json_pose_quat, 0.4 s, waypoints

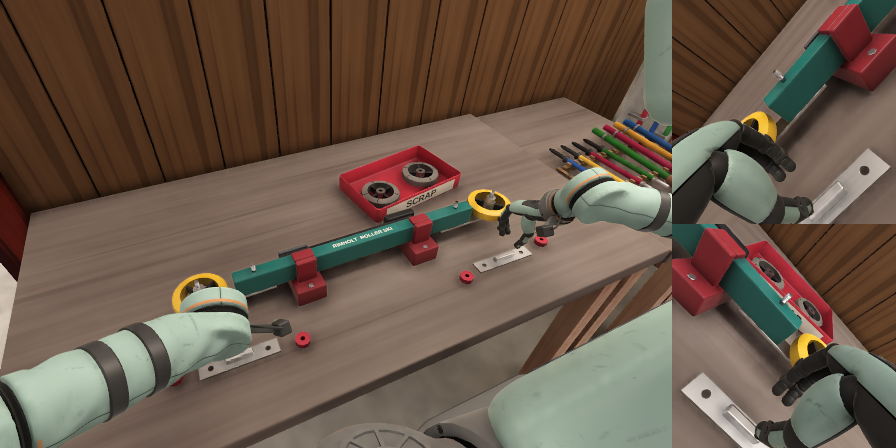R 422 -294 69, 0 0 -100, 100 -3 0, 27, tips 13 20 105, 18 59 106, 3 59 105. L 427 288 68, 0 0 -100, -100 2 0, 27, tips 13 -20 105, 18 -59 106, 3 -59 105. Base. Camera 40 282 636, 67 -31 -67, -41 -91 1
{"right": {"position": [0.422, -0.294, 0.069], "rotation": [0.000, -0.716, -0.698, -0.002], "gripper": 0.027, "thumb": [0.013, 0.020, 0.105], "index": [0.018, 0.059, 0.106], "middle": [0.003, 0.059, 0.105]}, "left": {"position": [0.427, 0.288, 0.068], "rotation": [0.002, -0.701, 0.713, 0.002], "gripper": 0.027, "thumb": [0.013, -0.020, 0.105], "index": [0.018, -0.059, 0.106], "middle": [0.003, -0.059, 0.105]}, "base": [0.000, 0.000, 0.000]}

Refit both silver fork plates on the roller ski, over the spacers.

{"right": {"position": [0.419, -0.293, 0.044], "rotation": [0.001, -0.716, -0.699, -0.001], "index": [0.018, 0.060, 0.106], "middle": [0.003, 0.058, 0.105]}, "left": {"position": [0.423, 0.287, 0.044], "rotation": [0.001, -0.701, 0.713, 0.002], "thumb": [0.013, -0.019, 0.105]}}
